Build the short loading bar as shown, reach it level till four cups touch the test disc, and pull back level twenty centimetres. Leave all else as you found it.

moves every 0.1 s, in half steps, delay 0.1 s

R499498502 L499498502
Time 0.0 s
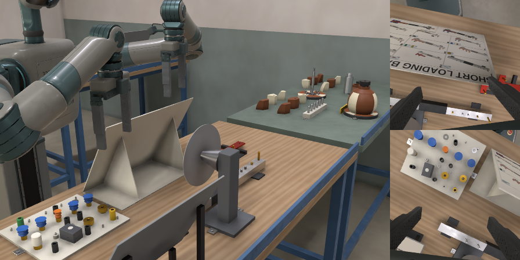C519 R444594501500600500532500595128e403564437 L482582585500600500532500595128e492552661

R499492502 L499492502
R499478502e502484501 L499478502e501484498
R498460503e502464501 L496460502e501464498
R496446502e502450501 L496446502e500450500
R496444502e502450501 L496444502e501450498
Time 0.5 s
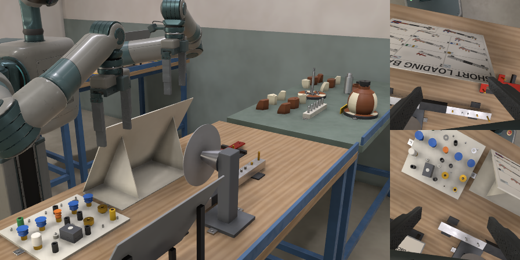C519 R445590501500600500532499595128e403561438 L482579585500600500532500595128e492549660

R497450500e502454501 L498450503e500454500
R499464502e502466501 L499464502e501466498
hold
hold
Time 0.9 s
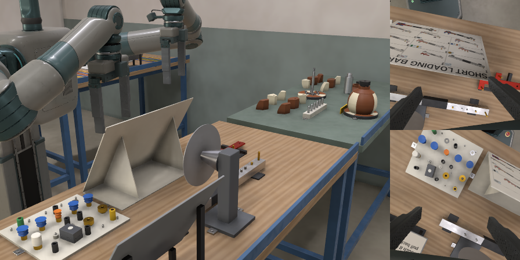C519 R444582501500600500532500595128e403552437 L482570585500600500532500595128e492540661

hold
hold
hold
R502494514496516505460e514472508 L498498516e495490516
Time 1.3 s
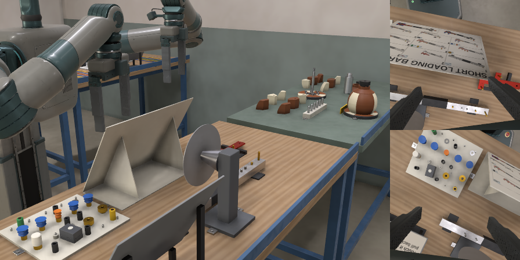C519 R445582501500600500532500595128e403552437 L482570585500600500532500595128e492540661

R507494530494532511460e527442518 L500498533e488476546
R514490551493552520460e543412532 L504498568e473456592
R518488566494564525463e549398544 L507496600e457442623
R519486574496572529500e549392552 L509496627e437434650
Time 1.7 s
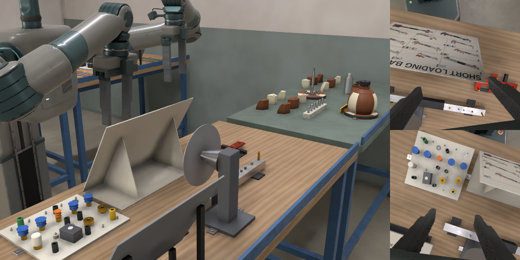C519 R446581506492600498550505586061e407544440 L482570592500600500532500595128e491536667

R520486577499576532500e542394554 L510498640e419434657
R521486576503576530500e536416552 L509498644e415456649
R521488576506576529500e536450545 L507496643e418492636
R522492577510574527500e534484535 L510498640e427522620
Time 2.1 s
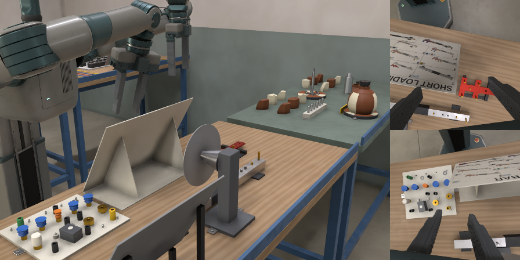C519 R450579519474596505581519556050e414525449 L485570616500600500532500595128e478525694

R525496579514572528500e531506526 L509498634e431534606
R529500582518572526500 L510498620e437534588
R529502582520572523500e518538503 L504498601e445526566
R529506582523570520500 L503498572
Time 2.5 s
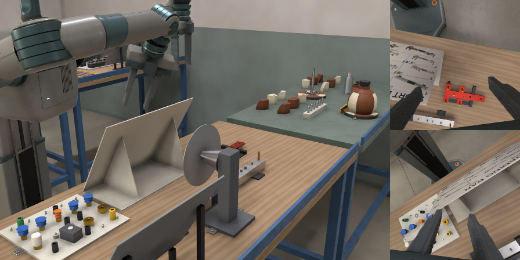C519 R455578533465590526593531519050e420524454 L487570639500600499532501595128e465529714

R530508580525570516500 L501498546
R534512578528570513500 L499498522
R537516580530568510500 L498498509
R540518580531568506500
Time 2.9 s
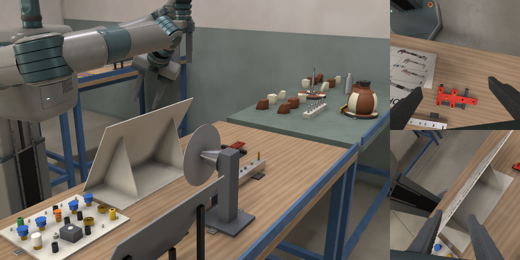C519 R461580548472581552590541485050e420530453 L487570647500600500532500595128e459532721

R540518580532568501500
R541518576531568498500e475528474
R540518573529564494500
R534514558525552494500
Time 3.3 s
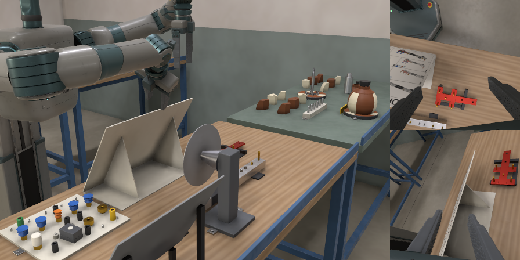C519 R469584561496570572578547459050e417537448 L487570647500600500532500595128e459532721

R523508542519538492500
R512502524512522494500
R503500510
hold
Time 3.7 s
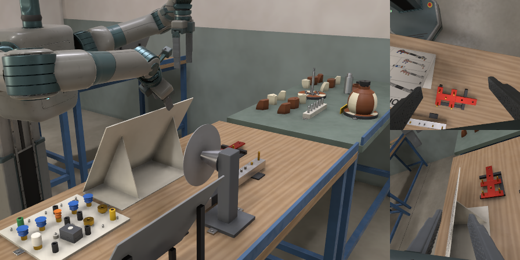C519 R474586569514562577569550448050e415537447 L487570647500600500532500595128e459532721

hold
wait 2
L496496499
R494496498 L494494498
hold
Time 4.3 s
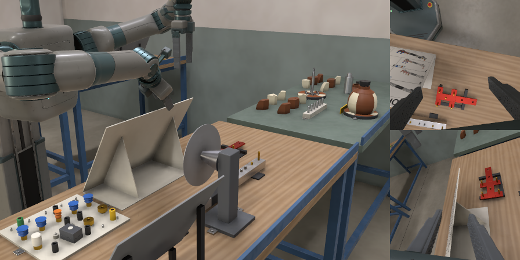C519 R473586569515562577569550447050e415537447 L487570647500600500532500595128e459532721

hold
R496498499
L497498498
hold
R496500499
R490510503
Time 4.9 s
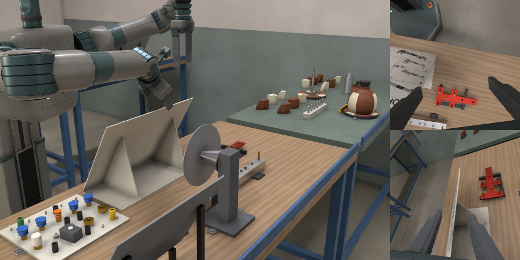C519 R473586569515562577569550447050e415537447 L487569647500600500532500595128e459532721

R484524505
R478536509
R476542509
R477544510
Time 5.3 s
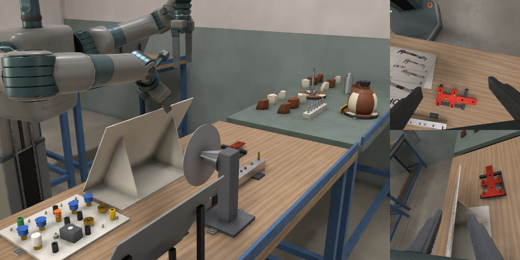C519 R471589569515562577569550447050e415538447 L487569647500600500532500595128e459532721

R479540512
R479536512
R483528510
R486518505
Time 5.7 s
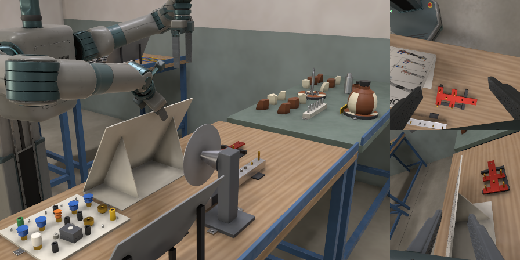C519 R468596572515561578569550448050e416540447 L487569647500600500532500595128e459532721

R490508503
hold
hold
hold
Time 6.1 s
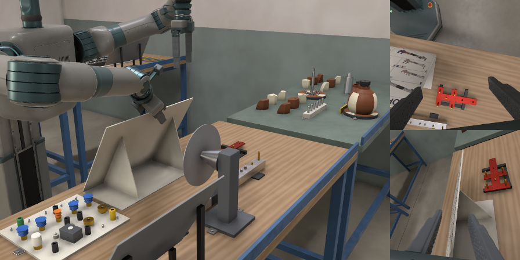C519 R467599572515561577569550448050e416541447 L487569647500600500532500595128e459532721

R498498499500500500460
R498498499500500500460
R498498499500500500460
R496498499500500500478
Re500496500
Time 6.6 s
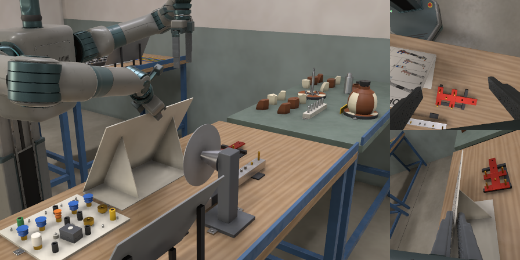C519 R467599572514562577569550448010e416541447 L487570647500600500532500595128e459532721

hold
hold
hold
hold
R498484499
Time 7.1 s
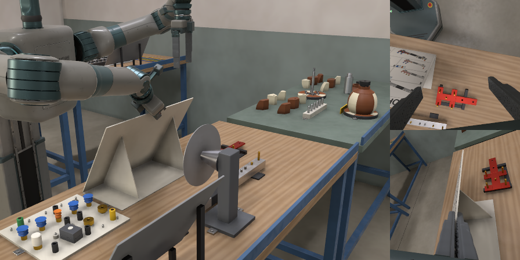C519 R467599572514562577569550448003e416540447 L487569647500600500532500595128e459532721

R498466499
R497446500
R497436500
R497428500
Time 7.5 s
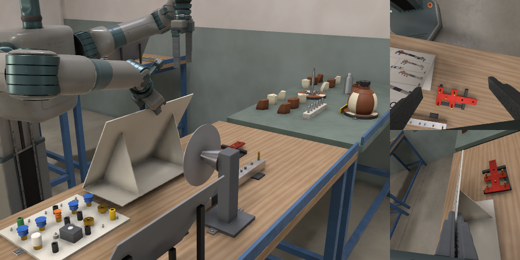C519 R467594572514562577569549447003e416537447 L487570647500600500532500595128e459532721

R497426498
R496426499
R496426499
R497428500
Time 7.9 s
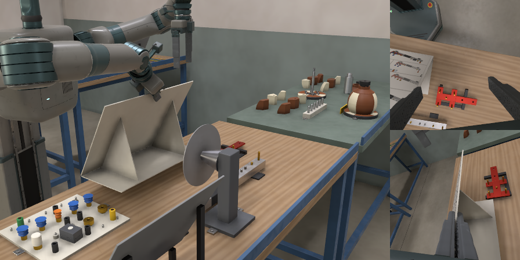C519 R467581572514562577569549447003e414532447 L487569647500600500532500595128e459532721

R497428498e492470501
R493434482
R490442463
R482462427
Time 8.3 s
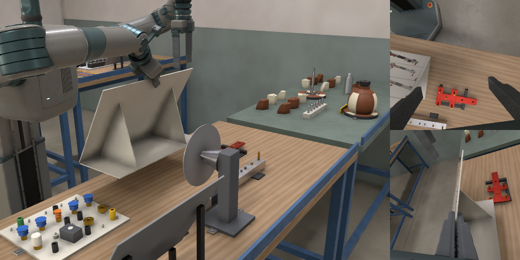C519 R466570571514562577569549447003e412526447 L487570647500600500532500595128e459532721

R477480398
R473492377
R470496370503500500500e403542439
R471498368
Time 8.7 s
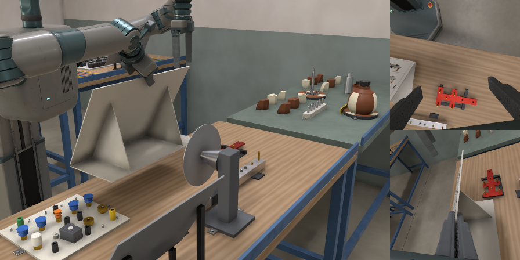C519 R463567554515562577569549447003e400530438 L487569647500600500532500595128e459532721

R470498370
R470498370
R471498368
R471498368
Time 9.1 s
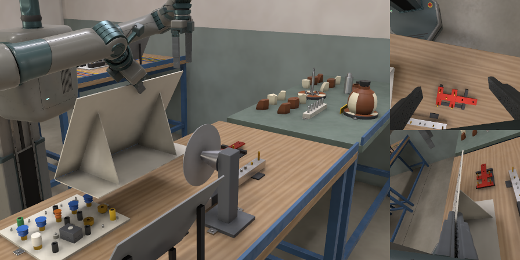C519 R458566531515562577570549448003e383536429 L487569647500600500532500595128e459532721

R471500368e417520477
R473498370
R472500371
R473498370
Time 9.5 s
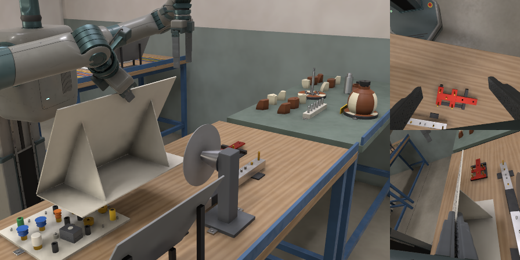C519 R454566508515561578570549448003e368540425 L487569646500600500532500595128e459532721

R473500370
R476498369
R480498370e470504497
R486498369
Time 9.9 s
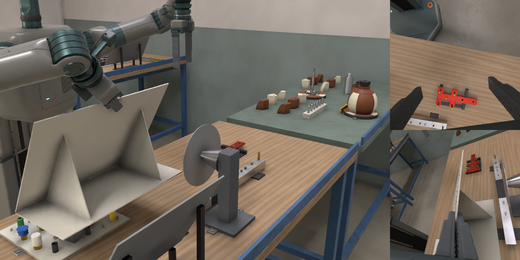C519 R449566486515561578570549448003e358543423 L487569646500600500532500595128e459532721

R490500367
R494498368
R496498369
R497498370
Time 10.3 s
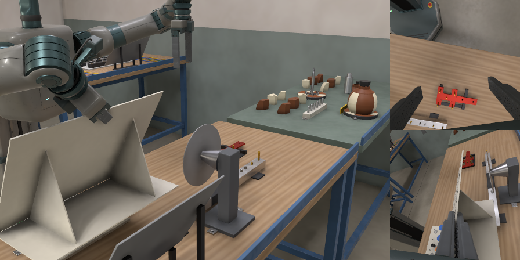C519 R448566463515561578570549448003e355544423 L487569646500600500532500595128e459532721

R497502375e539492504
R496512392
R498524416
R499542452
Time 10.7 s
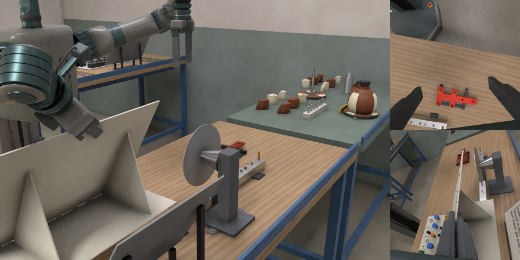C519 R447567442515561578570549448003e360543424 L487569646500600500532500595128e459532721

R500556477
R499564494
R497568500
R498568503
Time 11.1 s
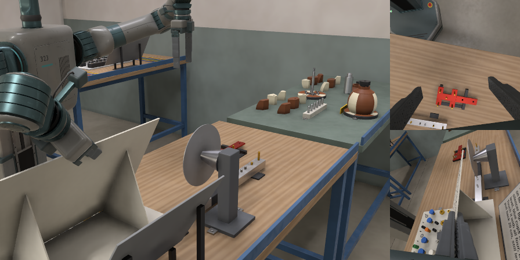C519 R447577437515561578570549448003e362546424 L487569646500600500532500595128e459532721

R498566503
R499566502
R499564502
R499556502
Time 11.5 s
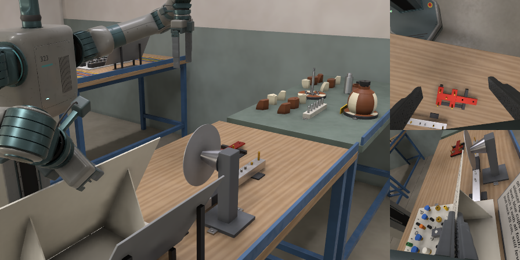C519 R447589437515561578570549448003e361550424 L487569646500600500532500595128e459532721

R498544503
R496534502
R496524502
Re510498500
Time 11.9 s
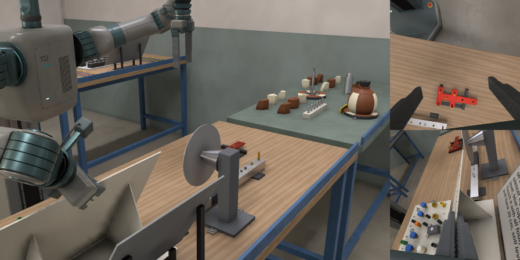C519 R447598437515561578570549448003e361553424 L487569646500600500532500595128e459532721

R499504502
hold
hold
hold
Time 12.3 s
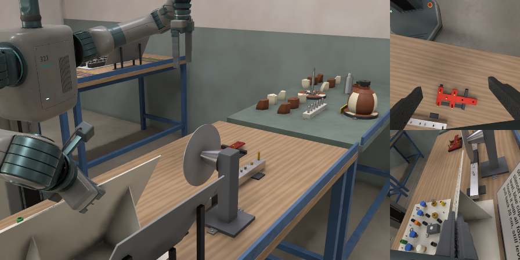C519 R447599437514562577569550448003e362553424 L487569646500600500532500595128e459532721

R499500502500502500540
R498500503500502500540
R498500503501500498534
hold
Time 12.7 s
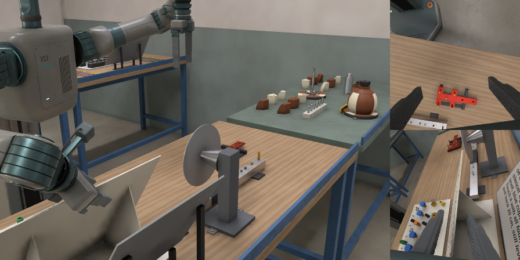C519 R447599437515562577569550447043e361553424 L487569646500600500532500595128e459532721

hold
hold
R499494502
R505484496
R512468491
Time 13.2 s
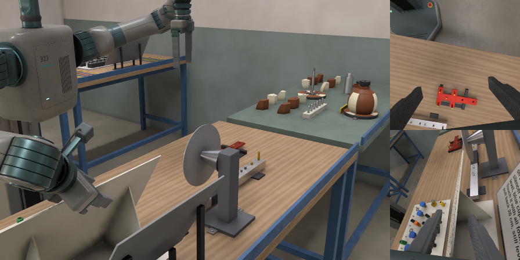C519 R447599437515561578569550448050e361553424 L487569646500600500532500595128e459532721

R521450486
R526436485
R530430490496502502500
R531430506492504504500
